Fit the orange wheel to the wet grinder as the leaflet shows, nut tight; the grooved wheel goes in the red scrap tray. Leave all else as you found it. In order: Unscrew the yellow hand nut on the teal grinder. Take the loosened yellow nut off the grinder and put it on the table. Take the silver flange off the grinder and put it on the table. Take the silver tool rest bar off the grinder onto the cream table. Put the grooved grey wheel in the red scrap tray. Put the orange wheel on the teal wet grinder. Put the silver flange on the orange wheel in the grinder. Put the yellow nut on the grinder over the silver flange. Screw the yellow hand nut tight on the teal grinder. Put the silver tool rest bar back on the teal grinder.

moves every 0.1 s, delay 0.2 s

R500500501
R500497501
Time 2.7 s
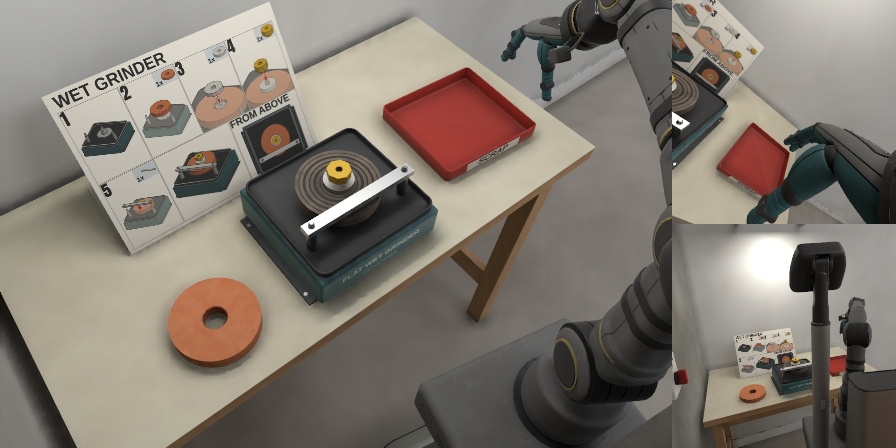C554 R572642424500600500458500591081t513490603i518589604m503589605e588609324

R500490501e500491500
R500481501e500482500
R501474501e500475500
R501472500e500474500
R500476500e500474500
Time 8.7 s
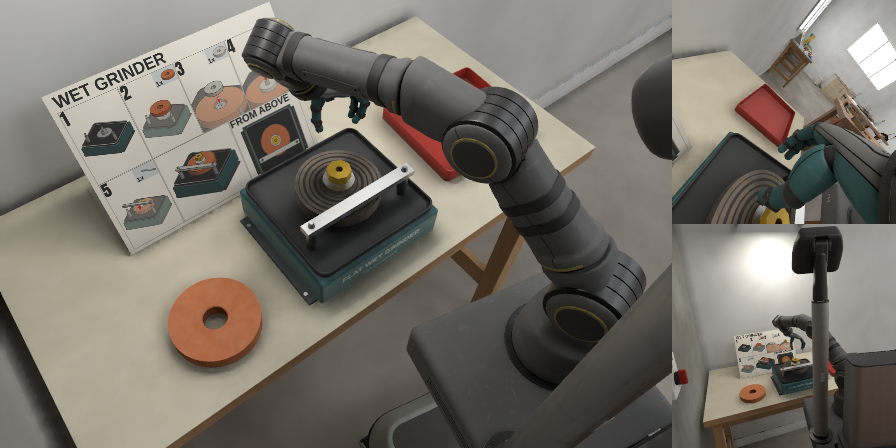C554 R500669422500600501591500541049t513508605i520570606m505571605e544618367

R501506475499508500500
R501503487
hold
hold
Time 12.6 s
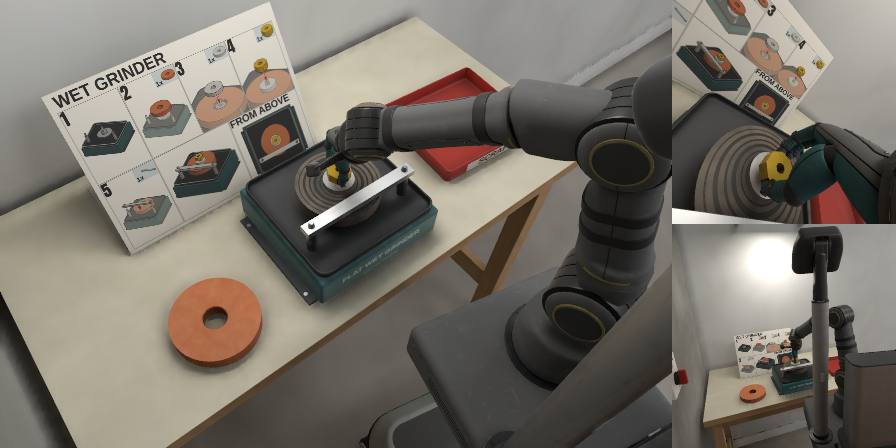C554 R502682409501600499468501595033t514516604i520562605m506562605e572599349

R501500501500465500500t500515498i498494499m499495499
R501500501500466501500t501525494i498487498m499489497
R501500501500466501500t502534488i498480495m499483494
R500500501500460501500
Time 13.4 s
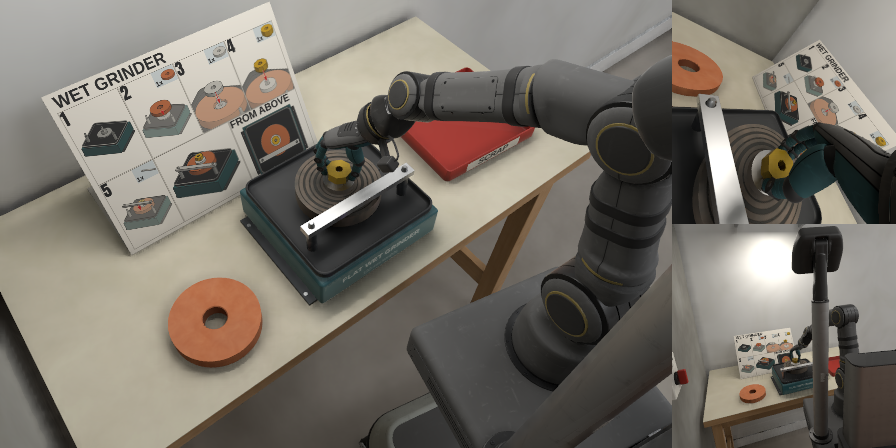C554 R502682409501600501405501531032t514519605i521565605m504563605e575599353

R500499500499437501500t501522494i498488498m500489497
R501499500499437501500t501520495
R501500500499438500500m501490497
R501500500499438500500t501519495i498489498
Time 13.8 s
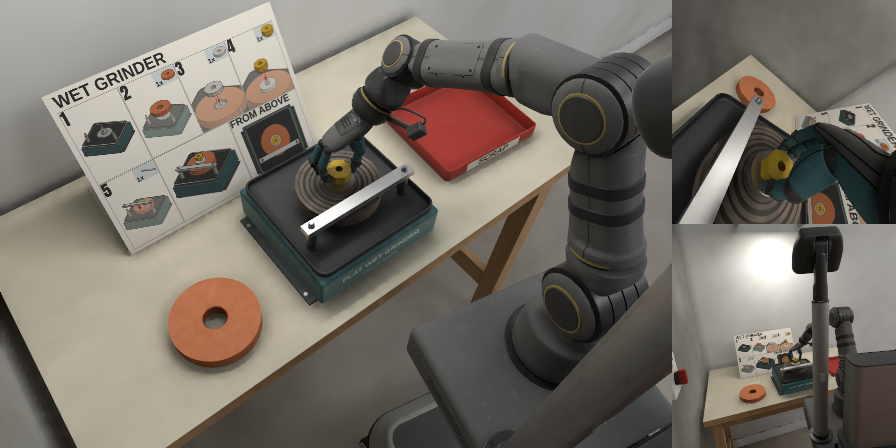C554 R502682409500600501408500460033t513518605i521564605m505563605e570604366

R501500500500438500500t501518495m500491497
R502500500500438500500
R502500500500438500500t502519495
R502500500499447500500t501509498i499495499m501496499
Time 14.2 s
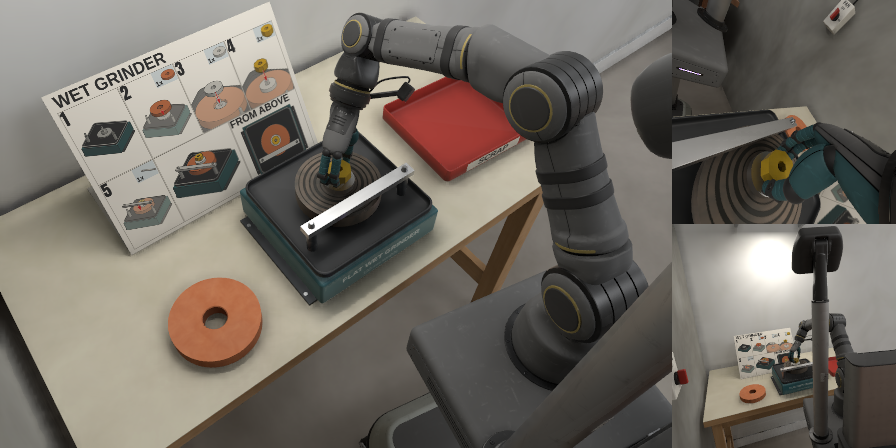C554 R502682409500600500461500408033t513517605i520564605m505563605e561615380

R502500500499460500500t501500500i501500500m501500500
R502499500500476500500t500499500i500501500m501501500
R501499500500488500500t500499500i500502500m500502500
Rt500498500i500503500m500502500
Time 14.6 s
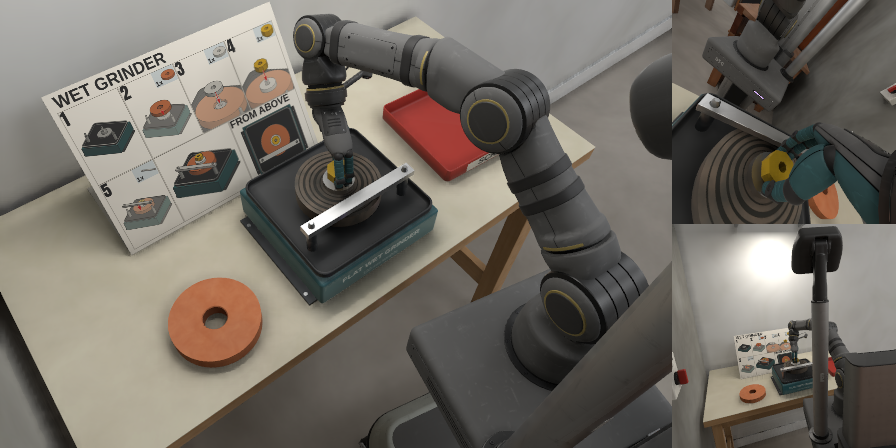C554 R502682409500600500525500403035t513516605i520564605m505563605e552625384

Rt500497500i500504500m500503500
R501500500t499491500i500507500m500507500
Rt499493500i500504500m500505500
Rt500496500
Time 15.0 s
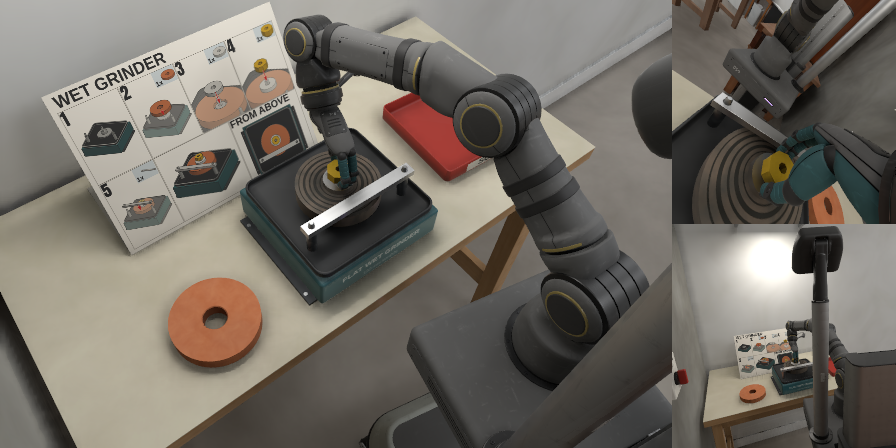C554 R502682409500600500535500406040t513514605i520567605m505566605e551626384

hold
R501499500500514500500
R500500500500536500500
R501499501500555500500
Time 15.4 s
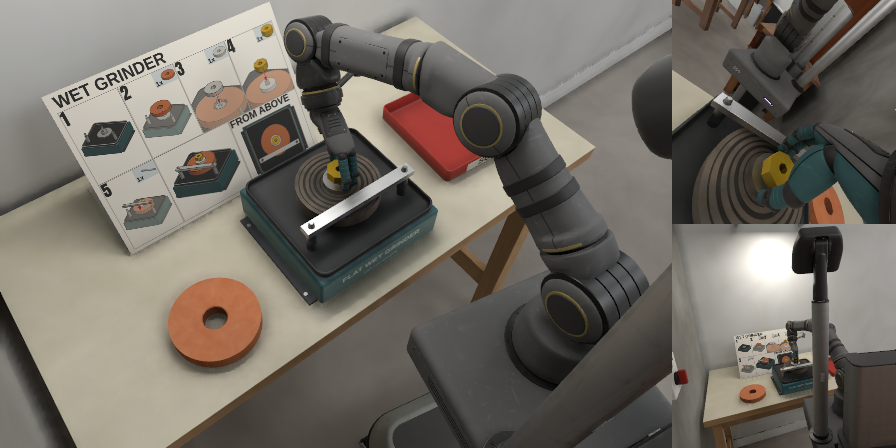C554 R502682409500600500535500406051t513507605i520571605m505571605e551626384

R501499500500564500500
R501498500500567500500
R501499500500568500500t500501500
R501499501499569500500
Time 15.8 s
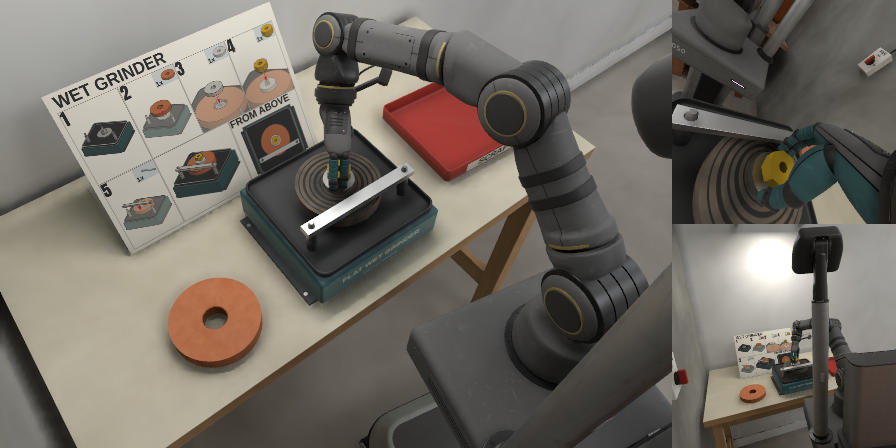C554 R502682409500600501483501401051t513507605i520571605m505571605e559619382

R501499501499569501500
R501499501500569501500
R502500501500568500500
R502500501500564500500
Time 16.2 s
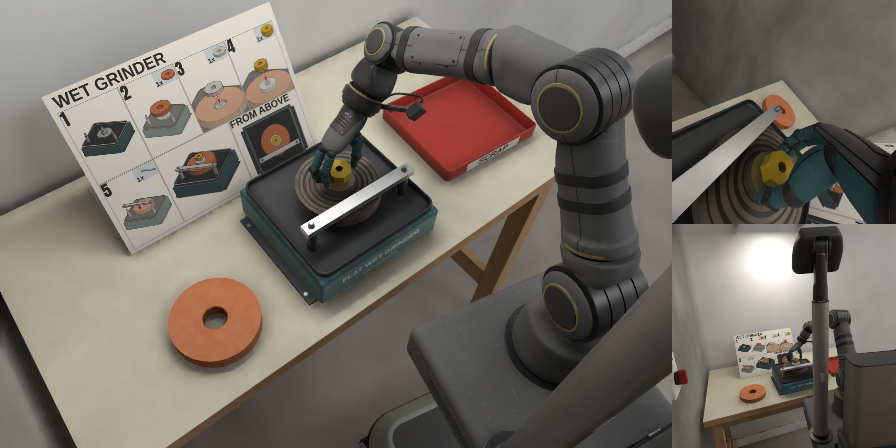C554 R502682409501600500416500445050t513508605i520571605m505571605e569606371

R502500501500558500500
R501499500501552500500
R500499500501545500500
R499499500501539501500
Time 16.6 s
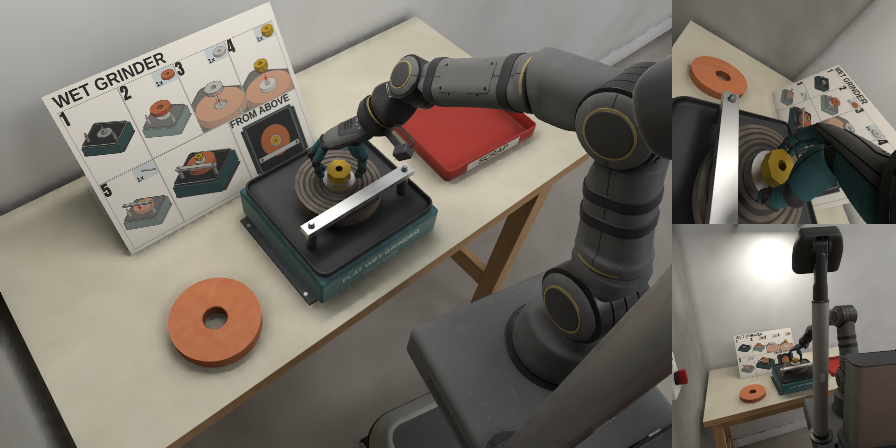C554 R502682409501600499402501519050t513508605i520571605m505571605e575599355

R499499500501535501500
R499499500500533501500
R500499501500536500500
R500499502500540500500
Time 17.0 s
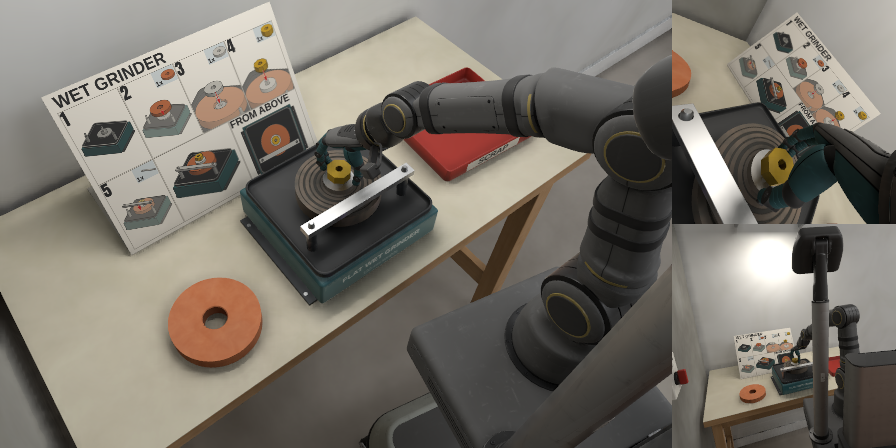C554 R502682409501600500423501564050t513508605i520571605m505571605e576598349

R500498503502544500500
R500498503502551500500
R500498502502559500500
R500499502501565500500
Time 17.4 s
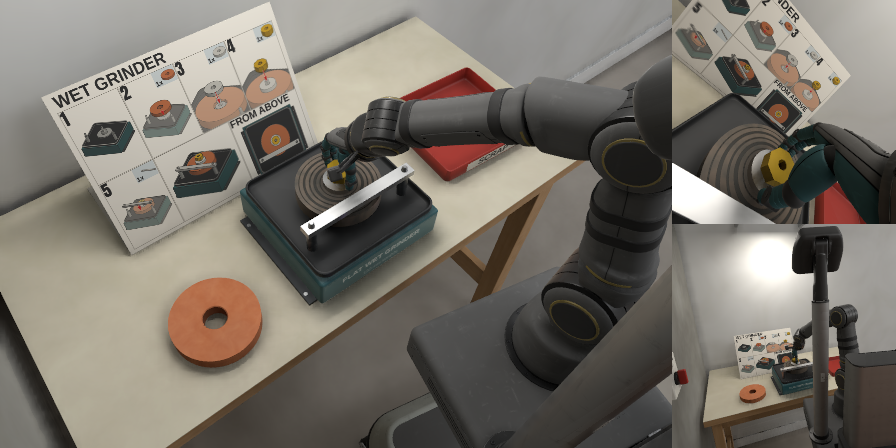C554 R502682409500600498459502591050t513508605i520571605m505571605e574598349

R500500501501567500500
R501500500500568499500
R501500499500568499500i500499500m500499500
R501500499500568499500t500506500i500493500m500493500
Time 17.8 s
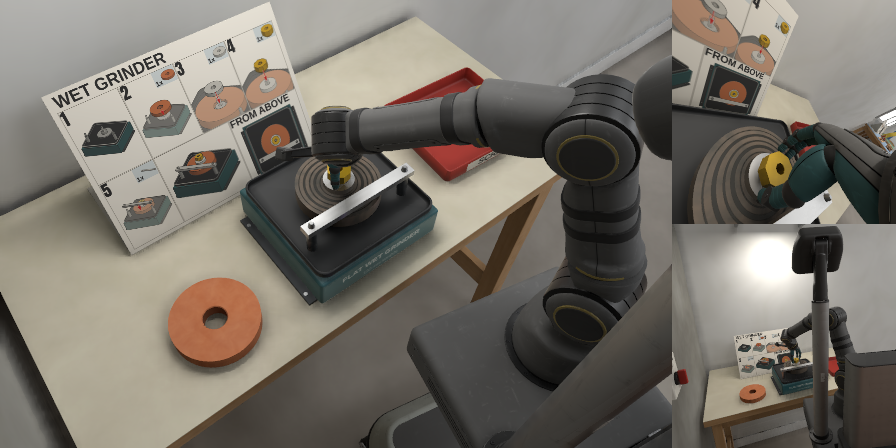C554 R502682409499600500530500595050t513508605i520571605m505571605e562602354

R501501499499568499500t500511500i500488500m500488500
R500500499499557499500t500507499i500497500m500497499
R500499500499541500500t502519496i499493499m500493498
R501499501500524500500t504532489i498488496m500488495
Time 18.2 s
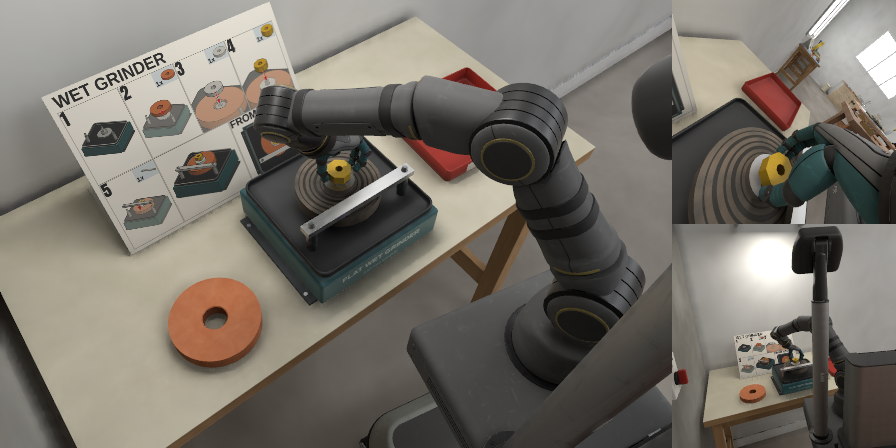C554 R502682409500600500590500543040t512512605i520564606m505565606e547613362

Rt504536486i498482495m500484494
R502499501500488500500
R502499501499463500500t504538484i498479494m499481493
R503499501499444500500t504536486i497480495m499481494
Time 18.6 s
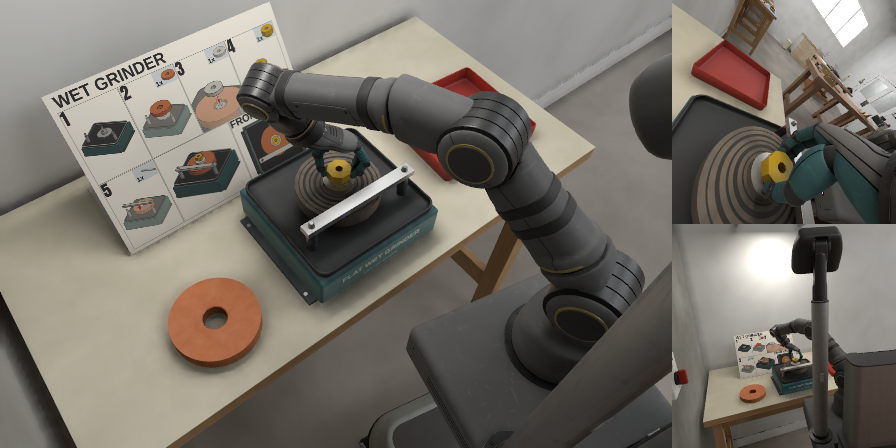C554 R502682409500600501600500506032t512517604i520562605m505562604e542619366

R503499501499434500500t503532488i497483496m499483495
R502499500500431500500t503528491i498487497m500487496
R502499500500431500500t502522494i499491498m500491497
R502500500500431500500t500516497i499494499m501494499
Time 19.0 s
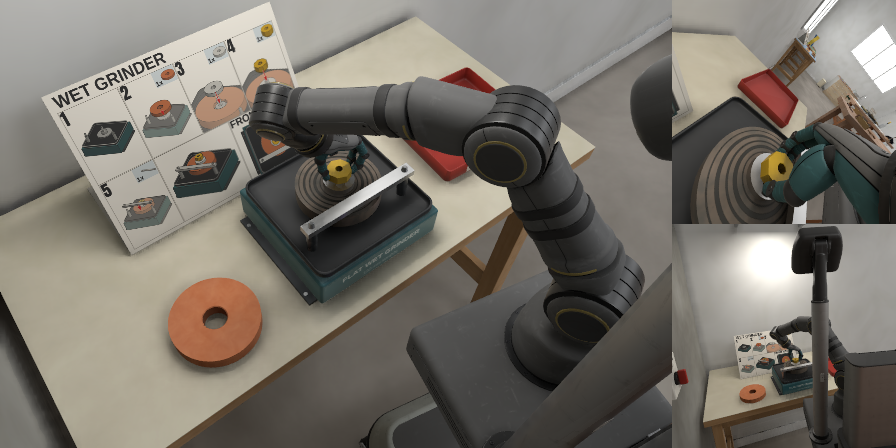C554 R502682409500600500583500556032t512516604i520561605m505561605e549610360

R502500501500431500500t499512498i499496499m501496499
R502500500500432500500t499511498m500497499
R502500500499434500500t499514498i500495499m500496499
R502500500500441500500t499520495i499491498m500493498
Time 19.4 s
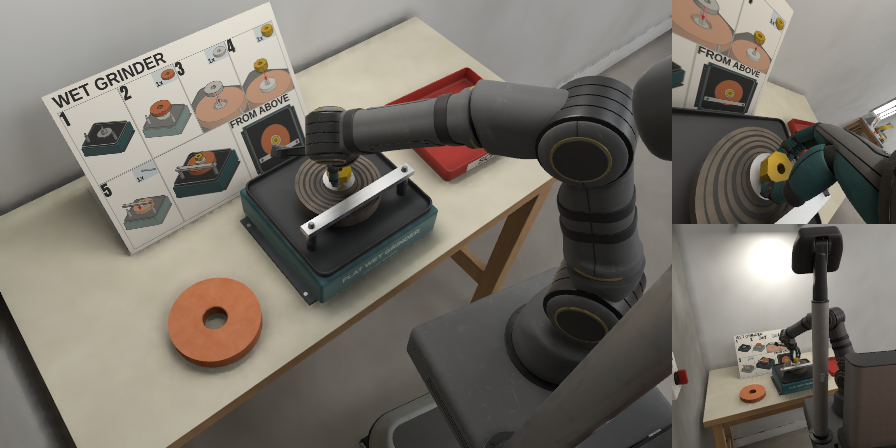C554 R502682409500600500516500599034t513515605i520561605m505561605e565601353

R502500500500451500500t500528492i498486497m500487496
R502500501501460501500t500528491i498485496
R502500501501464501500m500486495
R502500502501465501500t500526492
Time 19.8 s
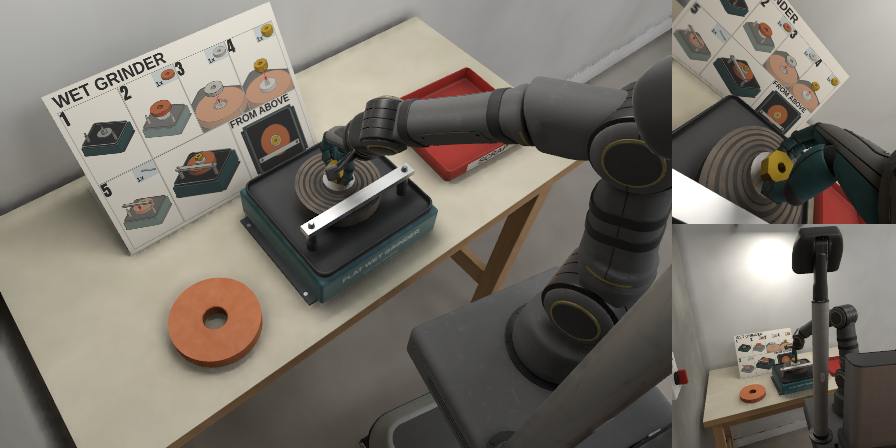C554 R502682409501600499448501585033t513517604i520562605m505562605e575598348

R502500502501465501500i498486497
R502500502500464501500t500524493m499487496
R501500502500463501500t500522494i498488498m499488497
R501500502500455501500t499521494
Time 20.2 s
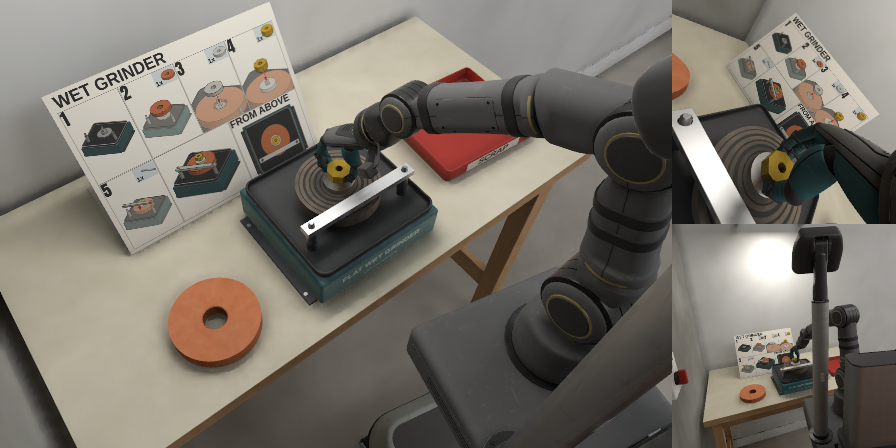C554 R502682409501600500418501557032t512517604i521562605m506562605e576598349

R501500502501445501500t499520495m500489497
R501500502501436501500t499519495i499489498
R501500502500432501500t500518496m501490497
R501500502500431501500i499490498
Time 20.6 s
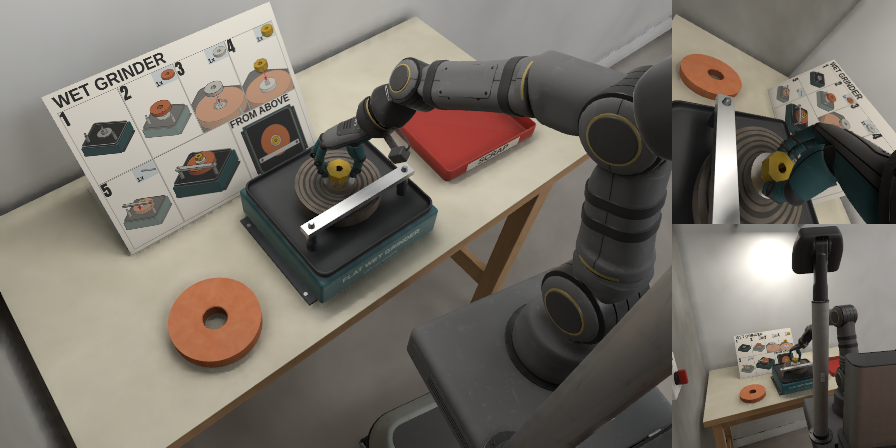C554 R502682408501600500400501509033t512517604i520562605m504562605e574600357

R501500502500432501500t500518496i498491498m500491497
R501500501500432501500t500518496i498492498
R501500501500432501500
R501500502499431501500
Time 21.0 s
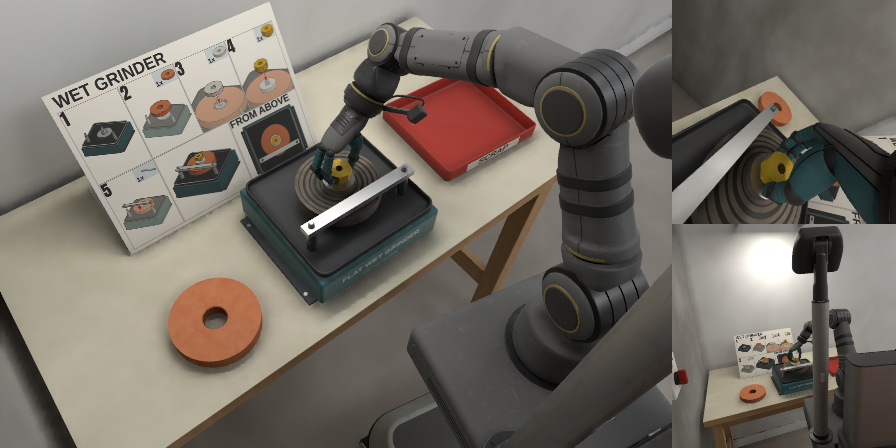C554 R502681409501600500425501434033t511516605i521561605m505562605e567608372

R500500501499432500500
R500500501500443500500t500508499i500496499m500496499
R500500501500458500500t500499500i500501500m501500500
R500500500500475501500t500499500m500501500
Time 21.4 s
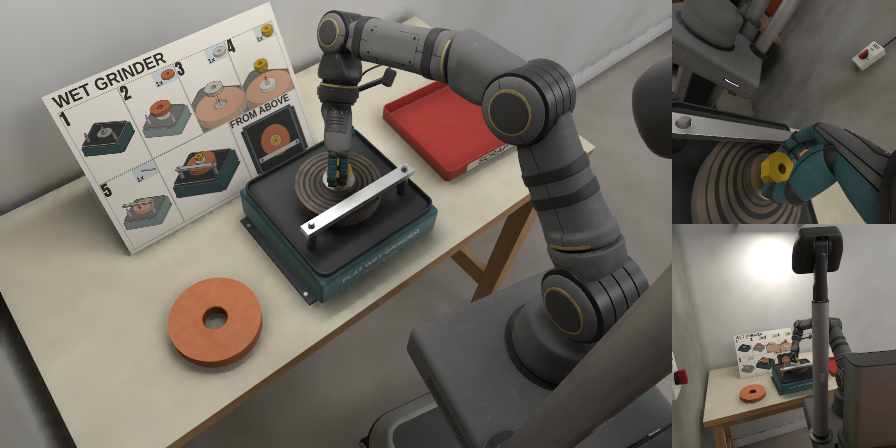C554 R502681409500600500496500400033t511516605i520562605m505562605e556621383

Rt500498500i500502500m500502500
R501500501t499498500i500502500m500502500
Rt499497500i500504500m500504500
Rt500493500i500506500m500507500
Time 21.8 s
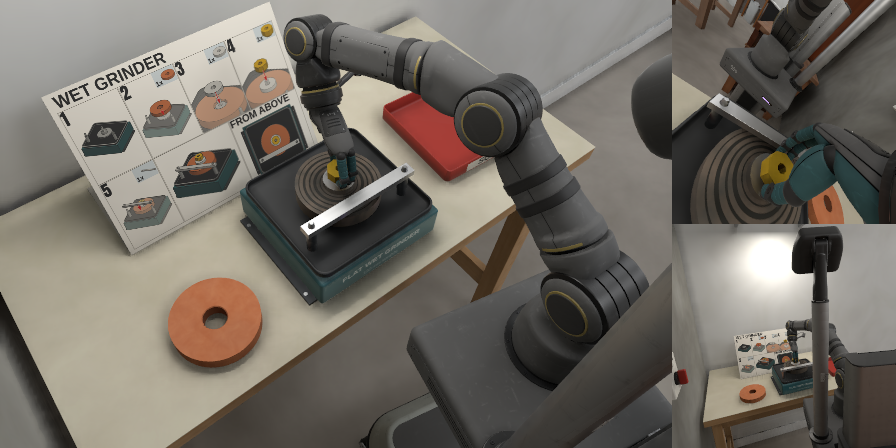C554 R502682409500600500533500406037t512514605i520563605m505564605e551626384

Rt501495500m500505500
hold
R500500500500505500500
R501500500500524500500t501500500
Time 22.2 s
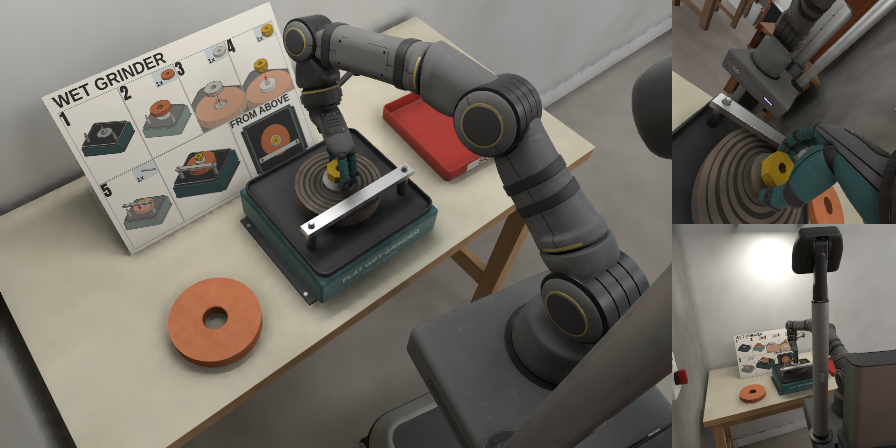C554 R502682409500600500534500406049t512508605i520569605m505570605e551626384

R501499500500545500500
R501499500500560500500e530468488
R501499500500566500500
R501499501499568501500
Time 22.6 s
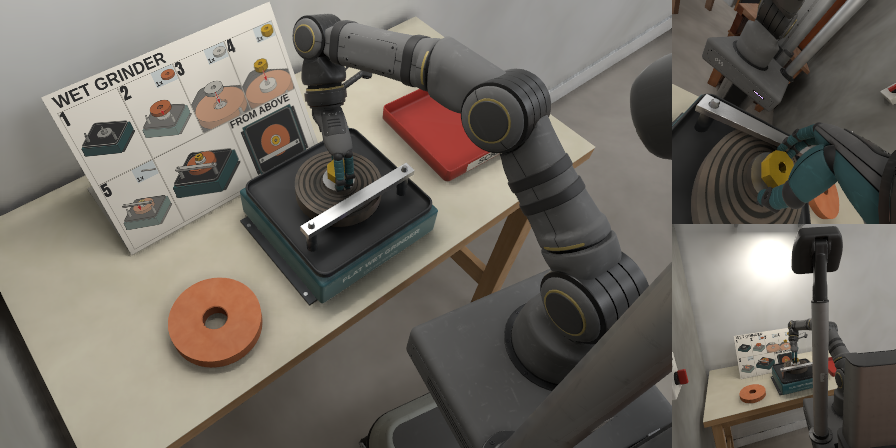C554 R502682409500600501511501401050t513508605i520570605m505570605e554623384

R501499501499568501500
R501499501500568501500
R501499501500568500500
R501499501500568500500
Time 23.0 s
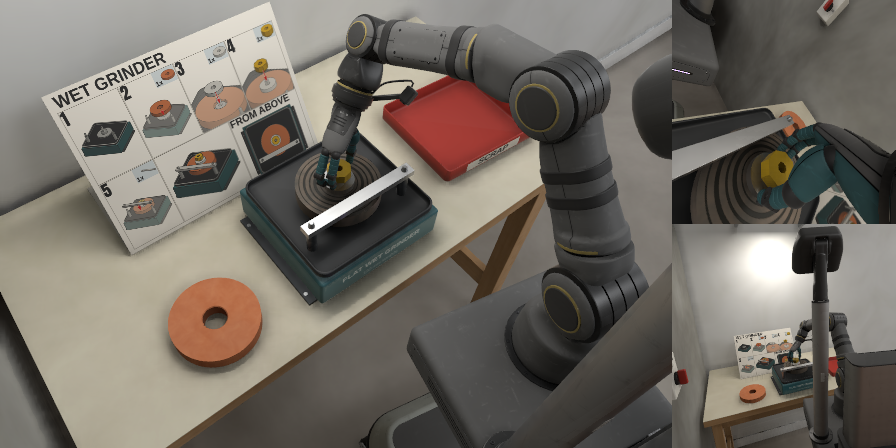C554 R502682409500600500437500422050t513508605i520570605m505570605e565610376

R502499501500566500500
R502499500500561500500
R502500500501555500500
R501500500501549500500
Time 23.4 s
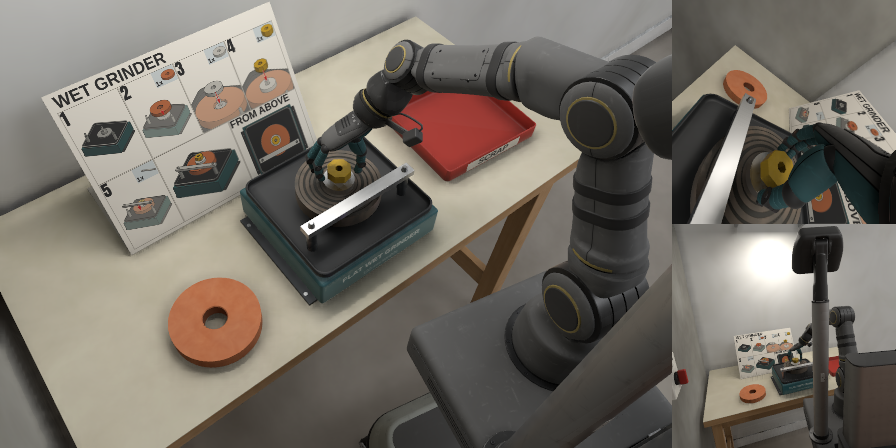C554 R502682409501600500400501492050t513508605i520570605m505570605e573601360

R500499500501542501500
R499499500501537501500
R499499501500535501500
R499499501500536500500
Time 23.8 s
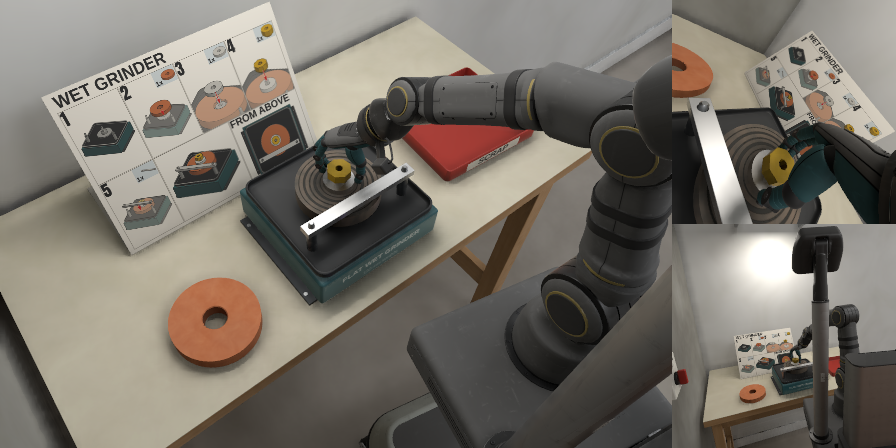C554 R503682409501600500414501551050t513508605i520570605m505570605e576598350

R500499502500539500500
R500498502501541500500
R500498503502546500500
R500499502502554500500
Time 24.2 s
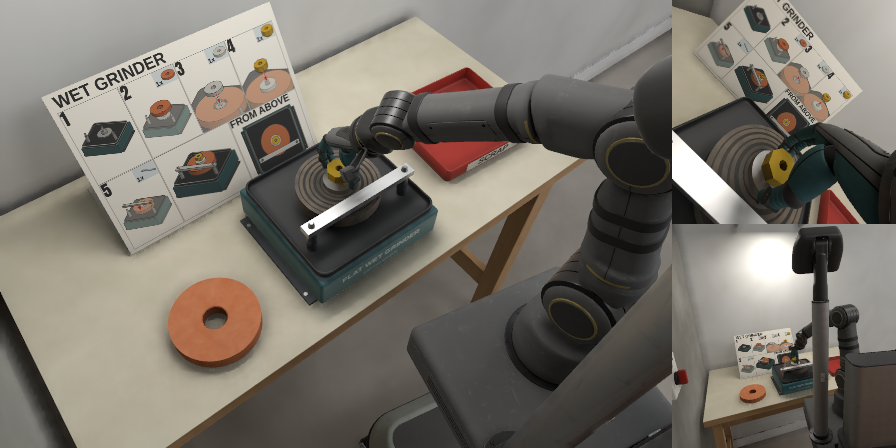C554 R502682408501600498443502582050t513508605i520570605m505570605e575598348

R500499502502562500500
R500499501501566500500
R501499501501568500500
R501500500500568499500
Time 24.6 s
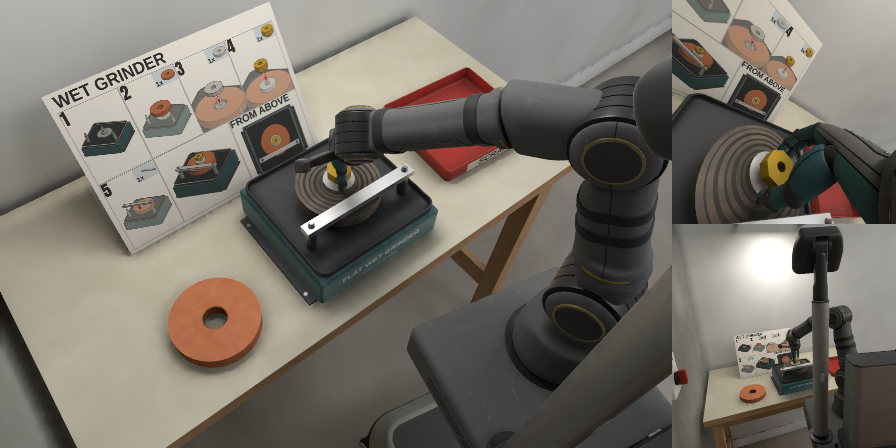C554 R502682409500600499500501600050t513508605i520570605m505570605e568600351

R501501499500568499500t500504500i500495500m500496500
R500501499499568499500t500509500i500490500m500490500
R500500499500561500500t500511500i500495500m500490500
R500499500500547500500t500504500i500495500m500495500
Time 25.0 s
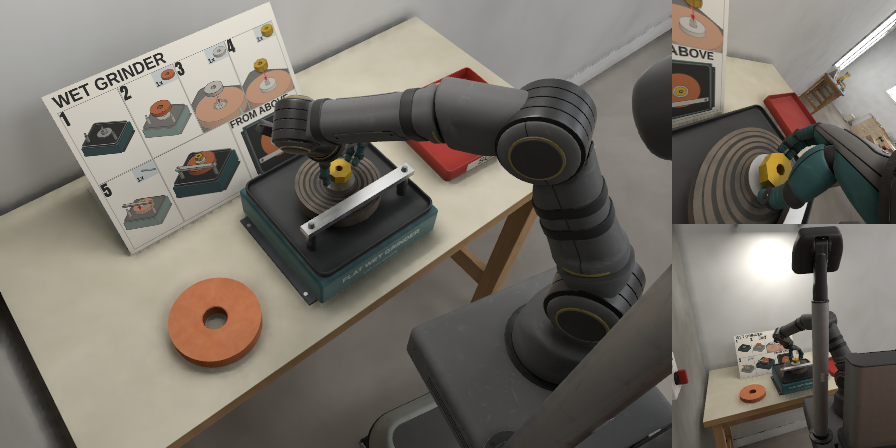C554 R502681409499600500573500568048t513508605i520569605m505569605e552608359

R501499500499531500500t500503500i499498500
R501499500499516500500t502518496i498489498m500491497
R501499500499498500500t503533489i498482495m500484494
R501499500500473500500t503531489i498483495
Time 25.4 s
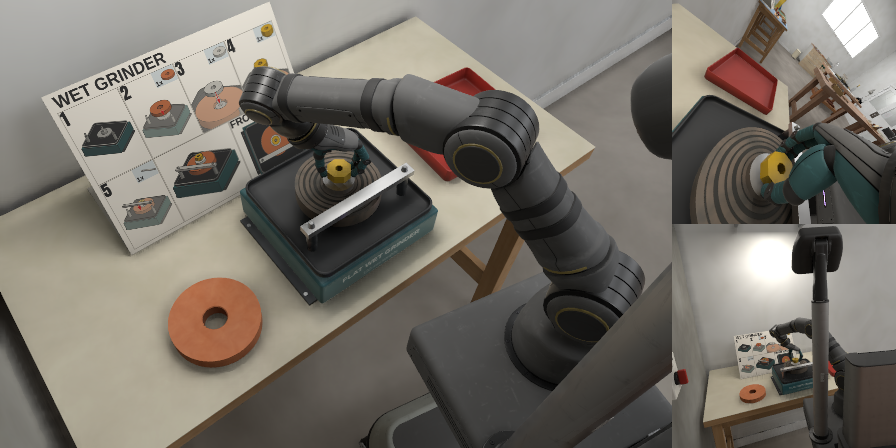C554 R502681409500600501599500514036t512514605i521563606m505563606e543617365

R501499500500451500500t502522494i498488497m500489496
R502499500500438500500t501520494
R501499500500433500500t501522494
R501499500500432500500m499490497
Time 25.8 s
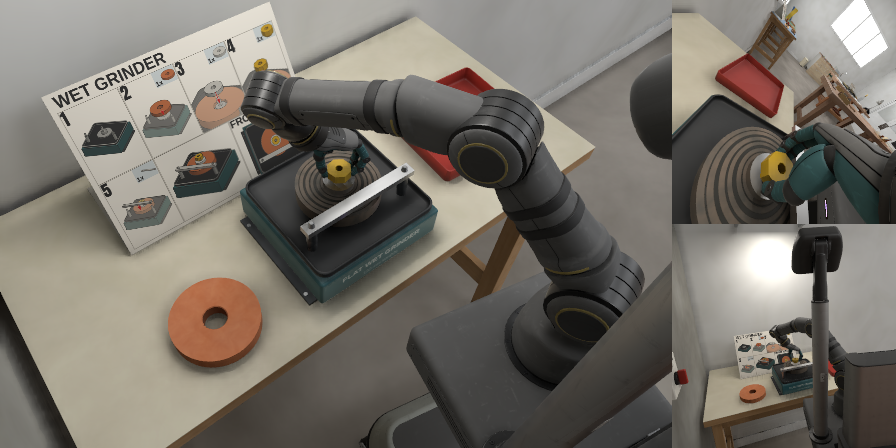C554 R502681409500600500594500534032t513516605i520561605m505561605e546614363

R501499500500431500500t500522494i499489497
R501499500500431500500t500521495i499490498m500491498
R502499500500433500500
R502499500500436500500t499520495m500492497
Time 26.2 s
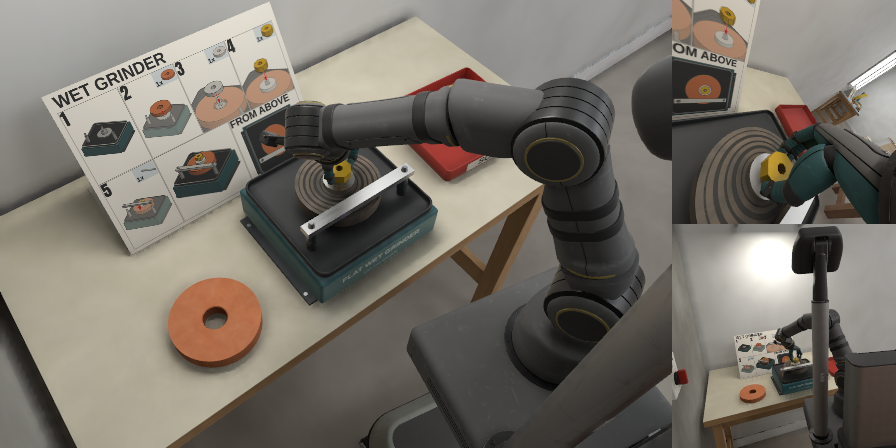C554 R502681409500600500541500591033t514516604i520561605m504561605e560603355

R502500500500440500500t499519495i499490498
R502500500500448500500t498518496i499490498
R502500500500457501500t499519495i499489497m500490497
R502500501500463501500t499522494i498487497m500488497
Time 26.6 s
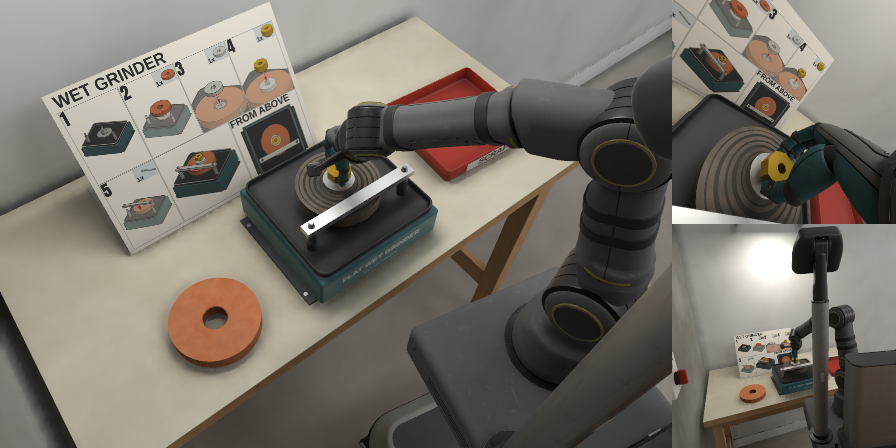C554 R502681409501600499466501594033t514516604i520562605m505561605e573599349

R502500501500465501500m500487496
R502499501500465501500t500524493i498486497
R502499501500463501500
R501499502500462501500
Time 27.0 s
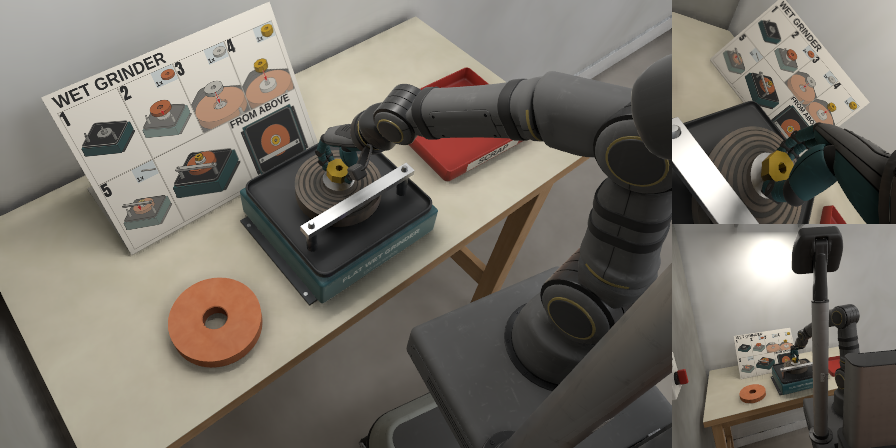C554 R502681408501600499426501567032t513517604i520562605m504562605e576598348

R501499502500457501500t499522494
R501499502500448501500
R501499502500439501500t499521494i498487497m501488496
R501499502500434501500t499520495i498488498m501489497
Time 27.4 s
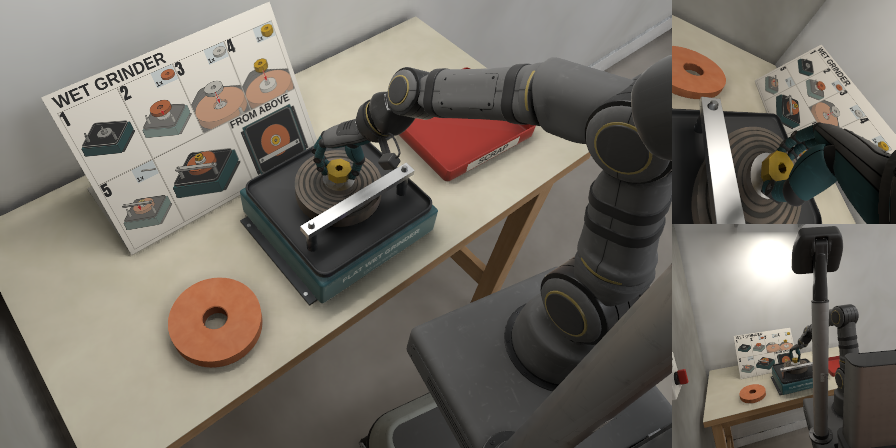C554 R502681408501600500404501528032t513517604i521562605m504562605e575599353

R501499502500433501500t499519495i498489498
R501499501499432501500t499518495m500490497
R501500501499432501500i499490497m500491497
R501500502499432500500t499517496i499491498
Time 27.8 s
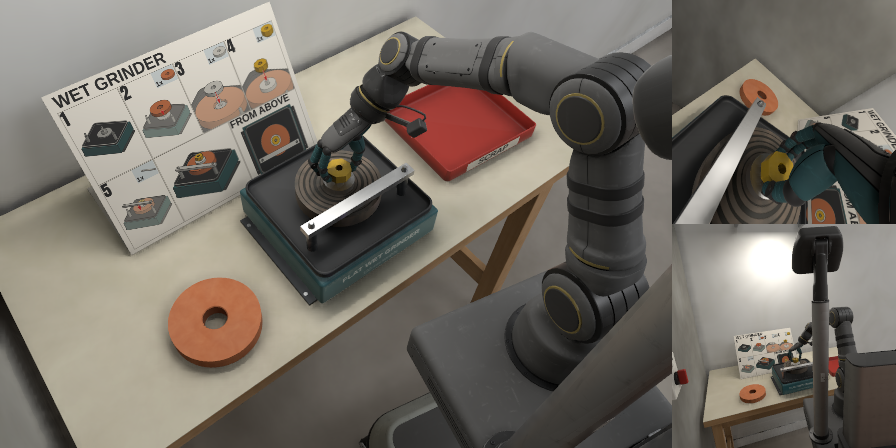C554 R502681409501600501410501456033t513516604i520561605m505562605e569604367

R501500502500432500500t500518496
R500500501500432500500t500521495i498489498m500490497
R500500501500440500500t500512498i499494499m500494499
R500500501500454500500t500501500i500499500m500499500
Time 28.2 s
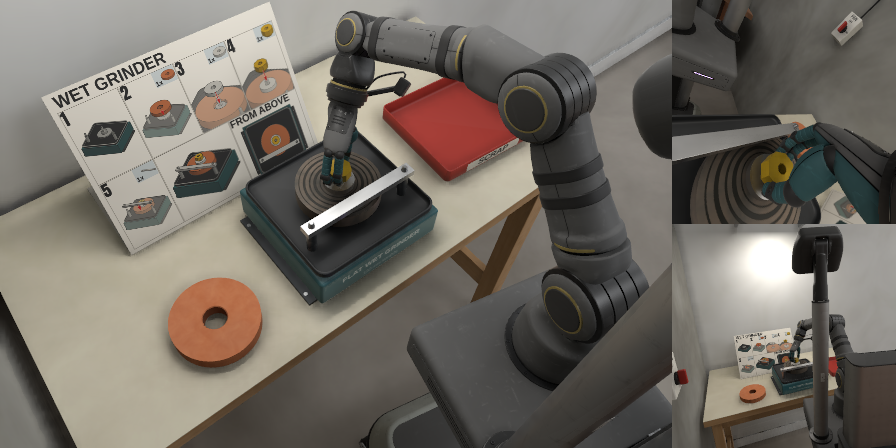C554 R502681409500600500471500404033t512516604i521561605m505562605e560616381

R500500501500471500500t500499500i500501500m500501500
R500500501500485500500t500498500i500501500m500501500
Rt499498500i500502500m500502500
R501499500500498500500t499498500i500502500m500502500
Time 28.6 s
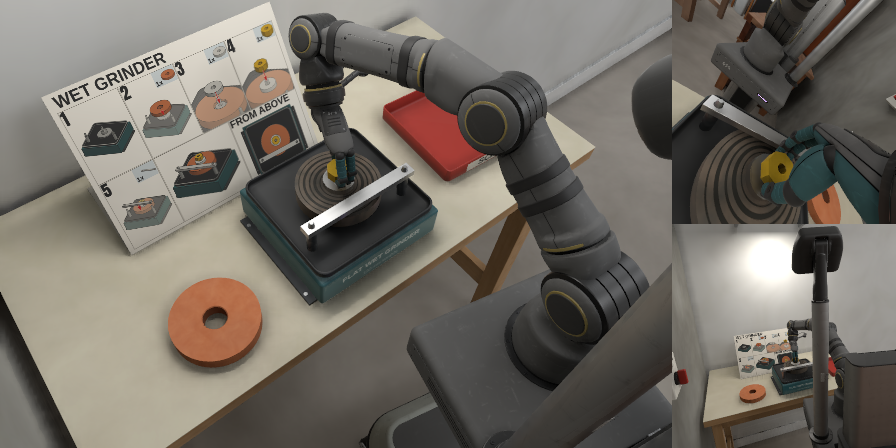C554 R502681409500600500529500404035t513514604i521562606m505563605e551625384

R501499500t500494500i500508500m500508500
Ri499507500m500506500
hold
R501500501500502500500t500499500i499501500
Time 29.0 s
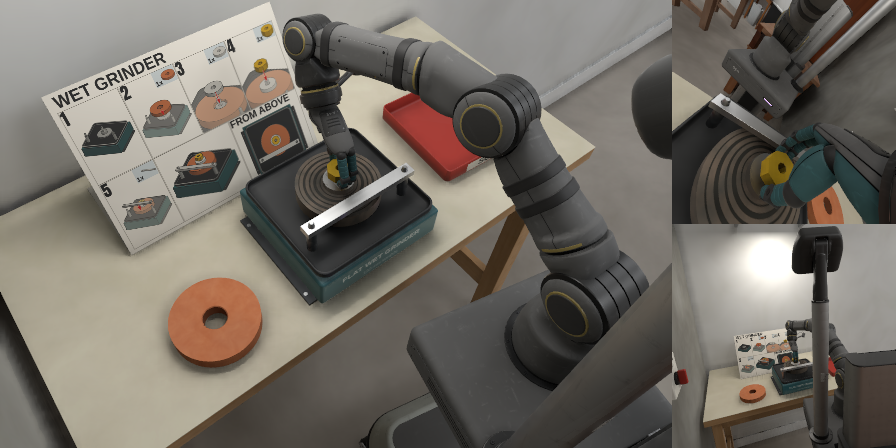C554 R502681409500600500534500406042t512511604i521566606m505566605e550626384

R501500501500520500500
R501500500500542500500
R501499500500558500500e529469490
R501499500500565500500
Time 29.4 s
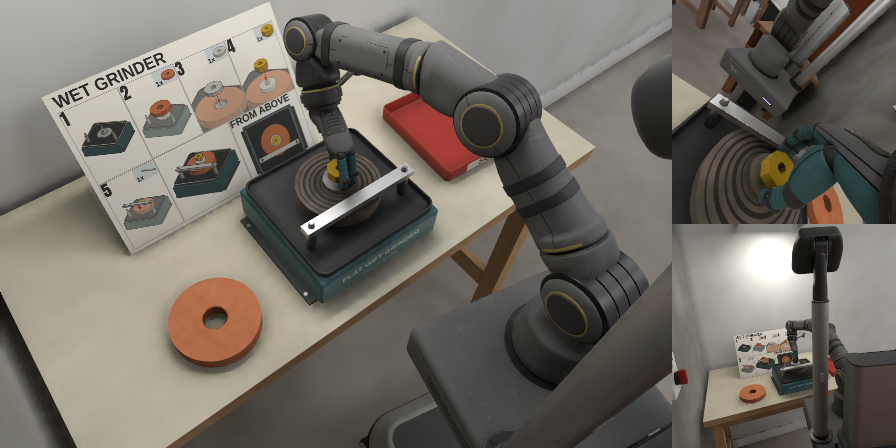C554 R502681409500600500529500404050t512508604i520571606m505570605e551625384

R501499501500567501500
R501499501500568501500
R501499501499568501500
R501499501499568501500
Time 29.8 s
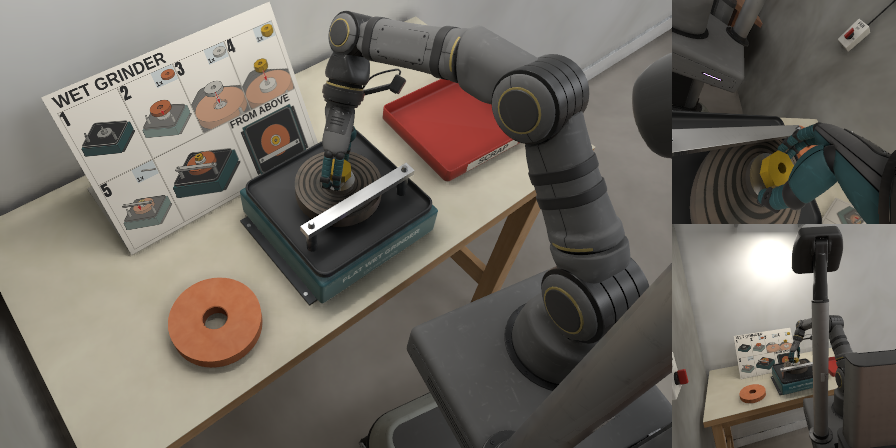C554 R502682409501600501459501409050t512508604i520571606m505570605e562614379

R501499501500567500500
R502499501500567500500
R502499500500562500500
R502500501500557500500
